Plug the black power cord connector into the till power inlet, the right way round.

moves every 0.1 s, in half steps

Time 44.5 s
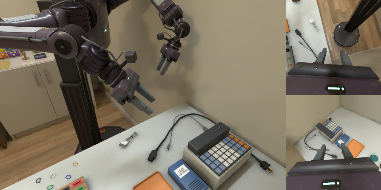C534 R505584352572569491480508402050e380528370 L517595436453587486472500596044e500501509

R504576468520530504500e529512474 L458542462494482532500e524574491
R505570472520530504500e531512474 L458540466494480534500e525600493
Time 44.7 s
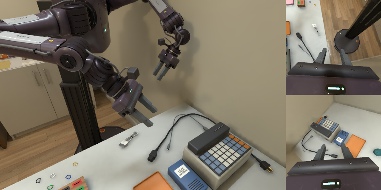C534 R505592348569571489469515406050e383530368 L512599432444581481466498594044e502507508

R506568475519532506500e534512473 L462540469494480534500e518592495
R505564478517532505500 L471536472492482531500e508576496
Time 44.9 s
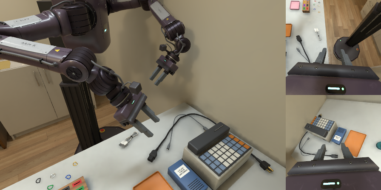C534 R506600345566574486457521412050e386531365 L509604429436573475459495591044e505517508

R503560482515532505500 L471534472492482531500
R502556486513534504500 L472530475492482531500
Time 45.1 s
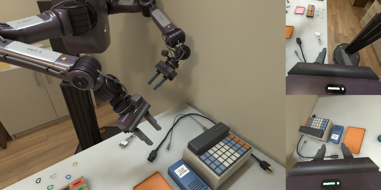C534 R507607343563576482446525420050e390532362 L506607425430564469454492588044e505525508

R503554490513534504500 L476528478492482531500
R503550497513534506500e541514475 L479526481492482531500
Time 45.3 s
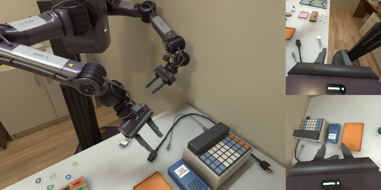C534 R507613342559578478436528429050e394532359 L504611423425554463449488585044e505533508

R502546501512534508500e548512475 L482524484492480531500
R503540503510534507500 L483524486492480531500
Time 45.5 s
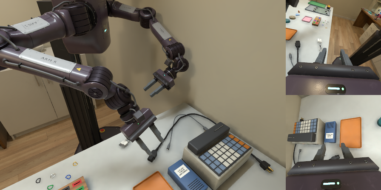C534 R508618342553581474426529439050e398534357 L502613421422543455445484582044e504541508

R501536509508534507500 L485522487492480531500
R500534513508534509500 L487520488493480529500
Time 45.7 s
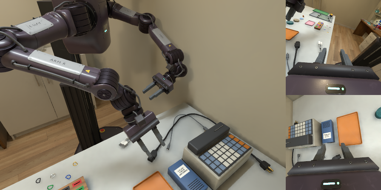C534 R508623343547583471418529450050e404534354 L501616419421533448441479578044e503548509

R499530516508536509500 L488518490493480529500
R500526521505536510500e583488476 L490516493491478529500
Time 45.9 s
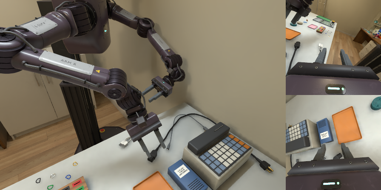C534 R509626344540585467411528463050e411533352 L500618418422522442438475574044e501554510

R499522525505536510500e591482478 L491516495491478529500
R497522529505536510500 L492516498493478529500
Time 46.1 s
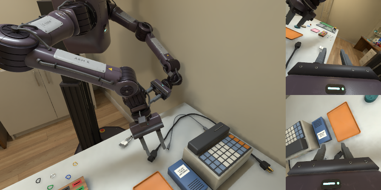C534 R509629347532587464406525476050e420532350 L499620417425512435435470569044e499560512

R499518529503536511500 L492514498493478529500
R500516527503536511500 L496512499493476529500
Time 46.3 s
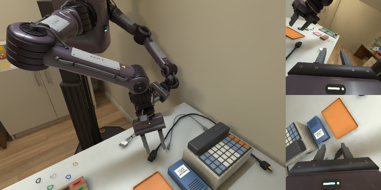C534 R509631350524589461403521489050e431531349 L499622416430502428433463564044e496566513

R499516529505536512500 L497510501492476527500
R497518530505536512500 L497510503492476527500
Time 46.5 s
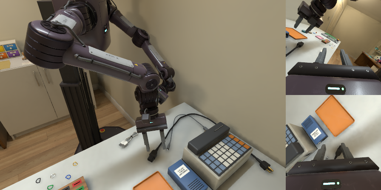C534 R509633353514591460401517503050e441530349 L499623416437493422431458559044e494571516

R497518530503536509500 L496508505492476527500
R497518530503536509500 L496508505494474527500
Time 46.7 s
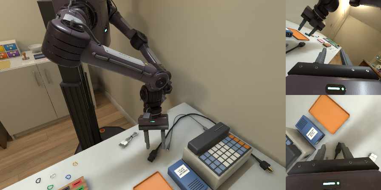C534 R509636356506592460402513516050e451530351 L499625417446485417430452554044e491576519

R499516531505536510500 L498506508494474527500
R498518533505536512500 L498506508494474525500
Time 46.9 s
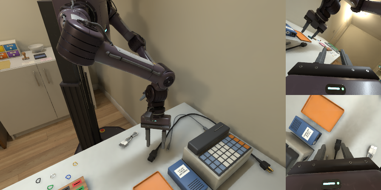C534 R509638359496592462405509530050e459530353 L499626417457478413431446548044e487582524

R498518533505534512500 L498506508494474525500
R499514529503530509500e558502529 L499506510495476523500
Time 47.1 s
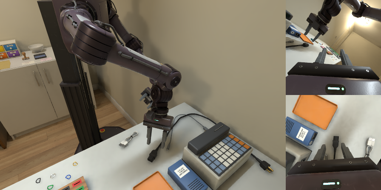C534 R509640363488593464409504542050e466532356 L499627418468472409432440542044e481587528

R499512523502526507500 L499504510494478519500
R499506516503520505500 L500502508496482513500
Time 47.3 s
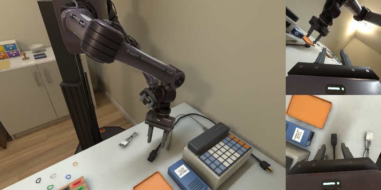C534 R509641365482592466413501550050e471532359 L499627419477469408433437538044e476591531

R496504513503512505500 L498502506499488510500
R498502508501506503500 L498500506498494506500
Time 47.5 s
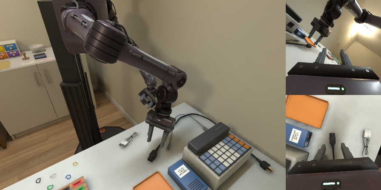C534 R509642366479592468415499553050e472532360 L499628419482468407433434536044e473593533

hold
hold
L497498501500500500500
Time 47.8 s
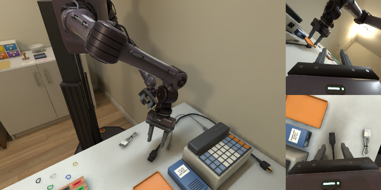C534 R509642366479592468416499553050e473532360 L499627419482468407434434536044e473593533

hold
hold
R497496503
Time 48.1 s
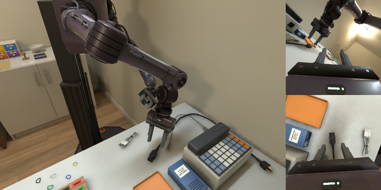C534 R509642366479593468415499553050e473532360 L499627419482468407434434536044e473593533

hold
hold
R497500501
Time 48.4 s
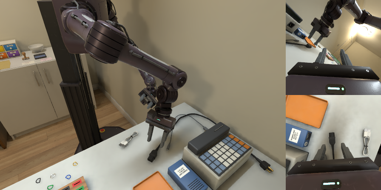C534 R509642366479593468415499553050e473532360 L499628419482468407434434536044e473593533

R495510494
R495522488499502497500
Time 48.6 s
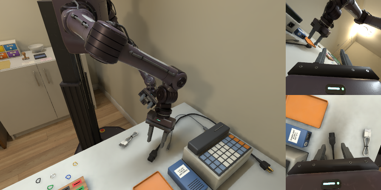C534 R509643366479592468415499553050e473533360 L499627419482468407434434536044e473593533

R493532483
R491536482
